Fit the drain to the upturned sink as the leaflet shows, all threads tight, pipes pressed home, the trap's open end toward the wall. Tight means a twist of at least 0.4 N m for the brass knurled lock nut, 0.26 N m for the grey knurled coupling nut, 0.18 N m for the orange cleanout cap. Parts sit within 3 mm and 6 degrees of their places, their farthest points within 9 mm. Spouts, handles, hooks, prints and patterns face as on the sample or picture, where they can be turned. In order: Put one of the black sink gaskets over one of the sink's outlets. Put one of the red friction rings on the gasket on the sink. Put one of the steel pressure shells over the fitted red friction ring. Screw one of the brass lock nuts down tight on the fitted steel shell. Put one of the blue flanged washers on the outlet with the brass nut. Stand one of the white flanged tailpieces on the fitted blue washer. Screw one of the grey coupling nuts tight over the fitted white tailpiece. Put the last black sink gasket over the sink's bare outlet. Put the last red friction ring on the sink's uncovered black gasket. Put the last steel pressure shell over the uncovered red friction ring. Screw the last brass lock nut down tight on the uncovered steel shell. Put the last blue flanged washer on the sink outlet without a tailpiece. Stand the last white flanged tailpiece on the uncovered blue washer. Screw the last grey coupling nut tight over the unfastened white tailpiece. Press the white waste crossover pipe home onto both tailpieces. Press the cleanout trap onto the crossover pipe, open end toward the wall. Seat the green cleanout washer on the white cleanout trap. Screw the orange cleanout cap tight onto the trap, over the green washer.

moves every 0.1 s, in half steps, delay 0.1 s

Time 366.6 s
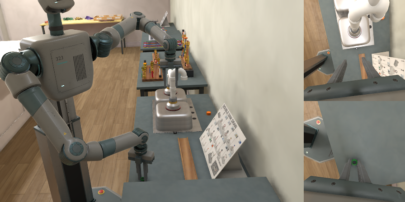C525 R482742532500600500594500466023e414660482 L528656646500600500600500501060e476561708

R497378500 L496436498
R497366497 L496448498
R496364498
R499362499 L497486500
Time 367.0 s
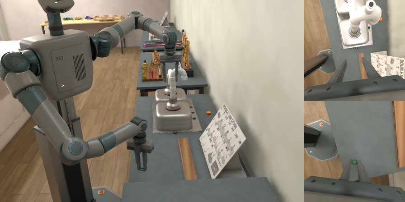C525 R482724532501600500594499466023e416655477 L527646646500600500600500501060e473560709

R497362500 L499494501
R497362500e542450483
R497362500
R497362500e552432480
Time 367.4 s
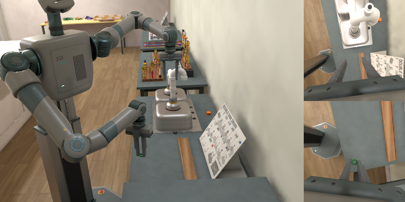C525 R482701532501600500594499466023e421649473 L528645646500600500600500501060e473560709

R497364500e561404466
R497372500e566378453
R497396500e557380456
R496424501e541402465
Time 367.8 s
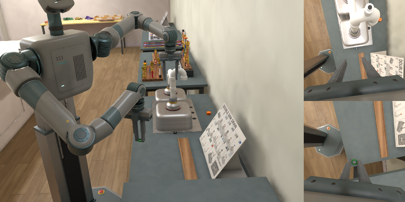C525 R482679532501600500594499466023e430635468 L528645646500600500600500501060e473560709

R496458501e523440481
Re510470491
hold
hold
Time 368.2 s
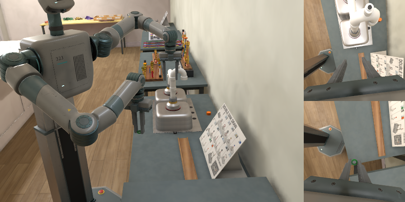C525 R482669532500600500594500466023e435622464 L528645646500600500600500501060e473560709

hold
R497498500
B501501503
B501502506
R497498500 L497498500 B502503508
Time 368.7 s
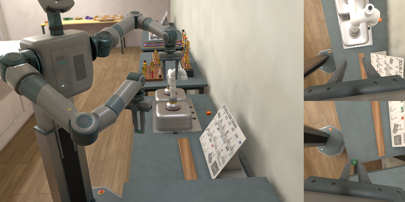C525 R482669533500600500594500466023e436622464 L527645647500600500600500501060e473560710

B503504510
B504505513
B504506515
B504506515
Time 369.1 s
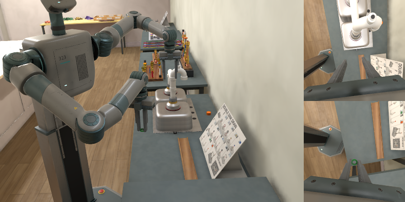C525 R486669537500600500595500469023e441622466 L527645652500600500600500505060e470560713

B505506516
B505506517
B505506517
B504506516
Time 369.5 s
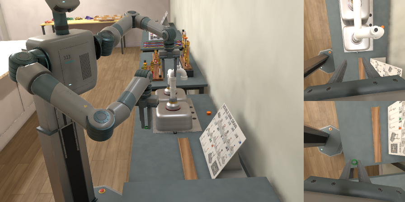C525 R491669543500600500597500474023e450622470 L527645660500600500600500509060e467560718

B504506515
B503505514
B503504512
B503503509
